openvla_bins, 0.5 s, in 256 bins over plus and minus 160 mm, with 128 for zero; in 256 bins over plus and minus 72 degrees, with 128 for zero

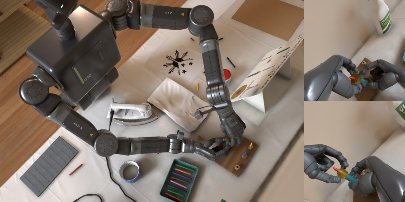R 313 172 1232, 90 -43 10, 42 76 -49, 10, tips 15 34 124, 23 59 125, 7 59 125, -10 40 60, -21 40 54. L 310 148 1193, 14 49 86, -53 -70 48, 32, tips 15 -23 124, 23 -70 125, 6 -70 125, -10 -40 66, -22 -39 60. Base. Camera 1270, -14 -49 -86

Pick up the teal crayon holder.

128 128 128 128 128 128 0 128 128 128 128 128 128 128 128 128 127 129 126 127 129 126 130 127 128 128 128 128 60 128 123 128 128 132 128 128 133 128 128 128 128 128 128 128 128 128 128
